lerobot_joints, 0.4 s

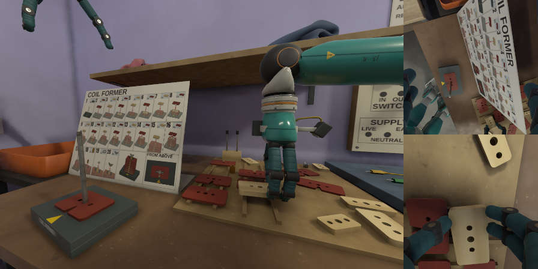R joints 96 68 -61 122 -91 92 93, 436 -167 52, -2 1 -100, -95 31 2, 40, tips 0 -31 145, 12 25 146, -12 26 146. L joints 152 72 -88 67 -69 110 -10, 563 291 400, 14 -5 -99, 75 -64 14, 126, tips 0 75 145, 12 -74 147, -12 -74 147. Torso joints 357. Base. Head -3 6. Camera 184 -6 182, 99 -6 -10, -6 -100 0
{"right_j1.pos": 95.7, "right_j2.pos": 68.2, "right_j3.pos": -60.9, "right_j4.pos": 121.8, "right_j5.pos": -90.9, "right_j6.pos": 91.9, "right_j7.pos": 93.1, "right_grip.pos": 32, "right_thumb_x.pos": 0.0, "right_thumb_y.pos": -31.4, "right_thumb_z.pos": 144.9, "right_index_x.pos": 11.5, "right_index_y.pos": 25.3, "right_index_z.pos": 146.3, "right_middle_x.pos": -11.5, "right_middle_y.pos": 26.4, "right_middle_z.pos": 146.0, "left_j1.pos": 151.7, "left_j2.pos": 72.2, "left_j3.pos": -87.7, "left_j4.pos": 67.0, "left_j5.pos": -68.7, "left_j6.pos": 109.8, "left_j7.pos": -9.6, "left_grip.pos": 100, "left_thumb_x.pos": 0.0, "left_thumb_y.pos": 75.1, "left_thumb_z.pos": 145.4, "left_index_x.pos": 11.5, "left_index_y.pos": -74.0, "left_index_z.pos": 146.6, "left_middle_x.pos": -11.5, "left_middle_y.pos": -74.0, "left_middle_z.pos": 146.6, "t1.pos": 357.2, "forward.pos": 0.0, "left.pos": 0.0, "turn_left.pos": 0.0, "pan.pos": -3.4, "tilt.pos": 5.6}

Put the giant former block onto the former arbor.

{"right_j1.pos": 103.5, "right_j2.pos": 51.6, "right_j3.pos": -62.0, "right_j4.pos": 115.9, "right_j5.pos": -90.6, "right_j6.pos": 96.8, "right_j7.pos": 108.2, "right_grip.pos": 20, "right_thumb_x.pos": 0.0, "right_thumb_y.pos": -9.3, "right_thumb_z.pos": 138.5, "right_index_x.pos": 11.5, "right_index_y.pos": 6.9, "right_index_z.pos": 141.0, "right_middle_x.pos": -11.5, "right_middle_y.pos": 9.6, "right_middle_z.pos": 141.0, "left_j1.pos": 151.8, "left_j2.pos": 72.3, "left_j3.pos": -87.7, "left_j4.pos": 67.0, "left_j5.pos": -68.7, "left_j6.pos": 109.8, "left_j7.pos": -9.6, "left_grip.pos": 100, "left_thumb_x.pos": 0.0, "left_thumb_y.pos": 75.1, "left_thumb_z.pos": 145.4, "left_index_x.pos": 11.5, "left_index_y.pos": -74.0, "left_index_z.pos": 146.6, "left_middle_x.pos": -11.5, "left_middle_y.pos": -74.0, "left_middle_z.pos": 146.6, "t1.pos": 357.3, "forward.pos": 0.0, "left.pos": 0.0, "turn_left.pos": 0.0, "pan.pos": -3.5, "tilt.pos": 5.7}
